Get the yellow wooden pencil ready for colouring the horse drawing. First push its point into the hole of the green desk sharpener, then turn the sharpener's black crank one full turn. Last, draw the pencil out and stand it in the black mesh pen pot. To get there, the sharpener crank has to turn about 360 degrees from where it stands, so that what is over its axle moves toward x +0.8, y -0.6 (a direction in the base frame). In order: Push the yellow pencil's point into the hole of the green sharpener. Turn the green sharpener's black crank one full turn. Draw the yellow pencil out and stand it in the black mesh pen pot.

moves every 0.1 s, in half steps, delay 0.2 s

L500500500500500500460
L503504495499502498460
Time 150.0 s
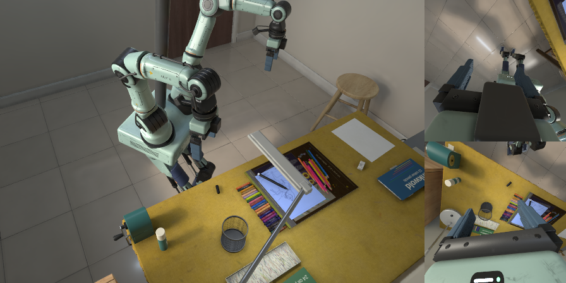C547 R497669402500600500540500592094e439627446 L568680537500600500460500408094e502630570

L510512484496504495460
L522530464489510491466
L535548439484518484500
L548564421478524480500
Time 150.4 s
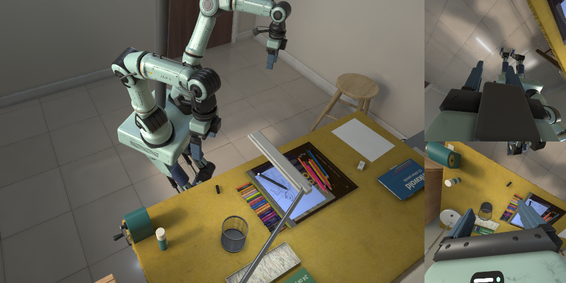C547 R497669402500600500540500592094e439627446 L569680536501600499459500409036e502630570

L555572407475528476500
L558576402471528475500
L560578397471530472500
L560578397470530473500
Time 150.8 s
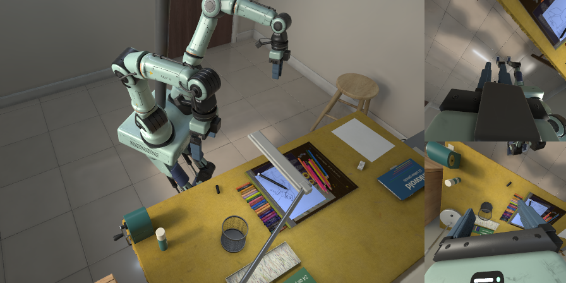C547 R497669402500600500540500592094e439627446 L576690524510599487448495415020e504630568

L560580397471530472500
L560578397471530472500
L560578397471530472500
L559578396470530470500
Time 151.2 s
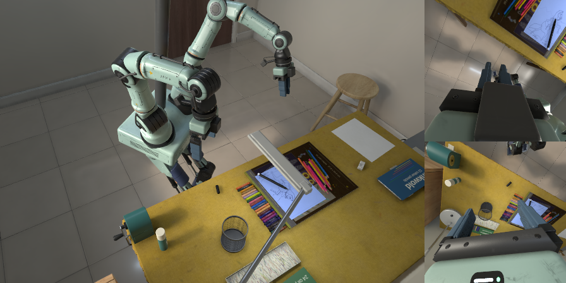C547 R497669402500600500540500592094e439627446 L585702508520593470434491425020e510632564

L559578396468530472500
L557576397468530472500
L559576399470530473500
L559576399471530472500
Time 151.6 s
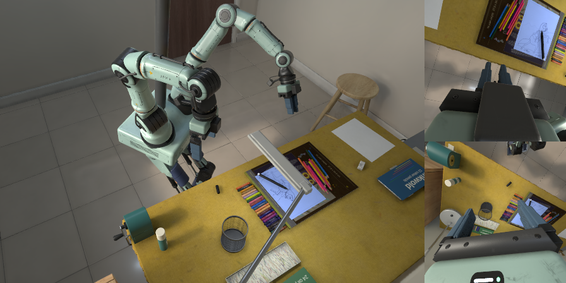C547 R497669402500600500540500592094e439627446 L594714492527584452421490439020e519636559

L557576397471530472500
L554572403473528473500
L549564412474526475500
L542550431478520480500
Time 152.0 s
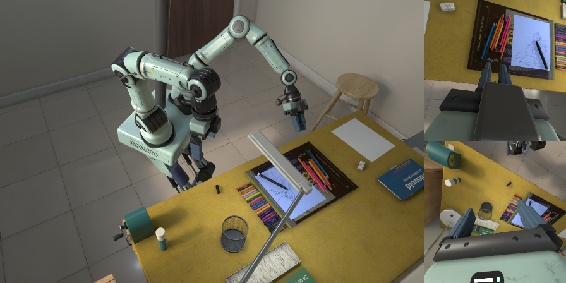C547 R497669402500600500540500592094e439627446 L603726476529571436411494454020e533647556

L531534450483514486500
L520520471489508491500
L510510484493504495500
hold
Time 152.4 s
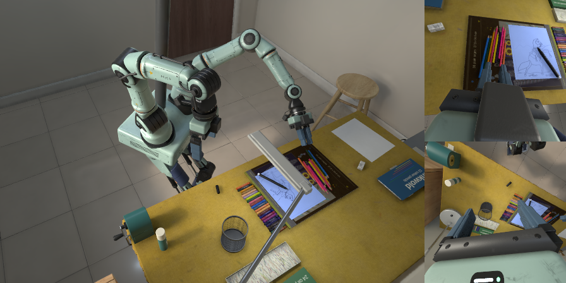C547 R497669402500600500540500592094e439627446 L609734465528561426407499464020e546663557

L502502499
hold
hold
L500500500500500500493
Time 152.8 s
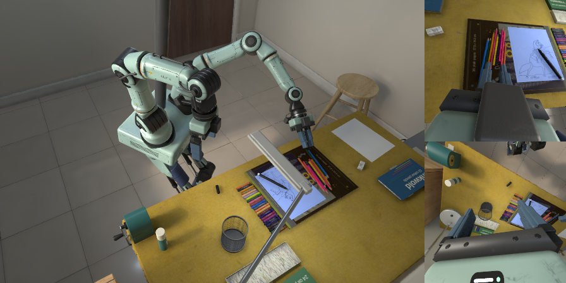C547 R497669402500600500540500592094e439627446 L610735464528559424406500465020e548666557

L500510497
L502522493
L504540486500502500500
L506554482
L508562478
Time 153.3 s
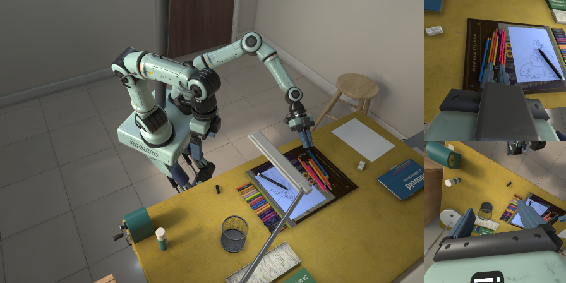C547 R497669402500600500540500592094e439627446 L610736464528559424406500465013e548667557

L508562478
L508548475500500497500
L509530474
L510514471
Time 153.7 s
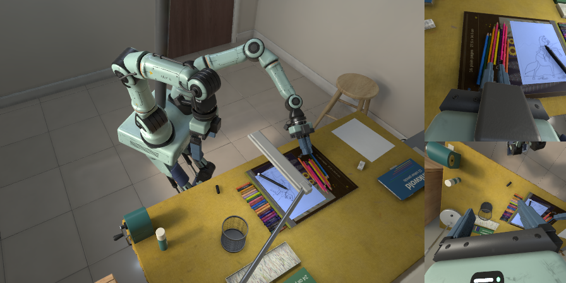C547 R497669402500600500540500592094e439627446 L611745461527559424406500466013e552674555

L510506471500500500500
L511502470
L511502470
L509504474
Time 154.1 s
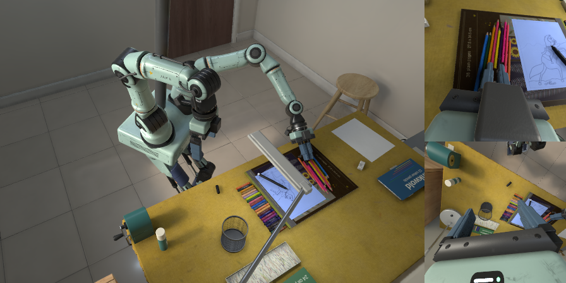C547 R497669402500600500540500592094e439627446 L612748456528559424406501466013e553678551

L506504479
hold
hold
hold
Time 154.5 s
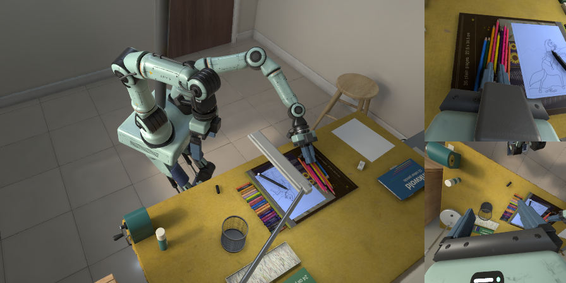C547 R497669402500600500540500592094e439627446 L614748452527559424406500466013e553679547

L502500499
hold
hold
hold
L500500500500500500487
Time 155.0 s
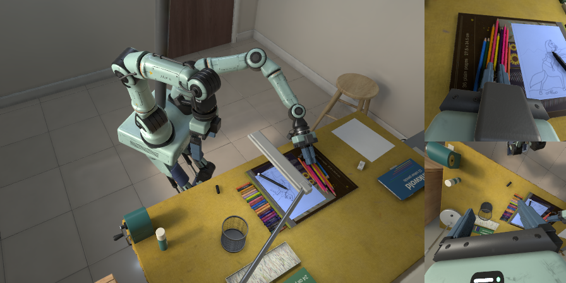C547 R497669402500600500540500592094e439627446 L614749451527559424406500466013e554680546

hold
hold
hold
R499500498500500500460 L500498500
R492504496499498498460 L500490500
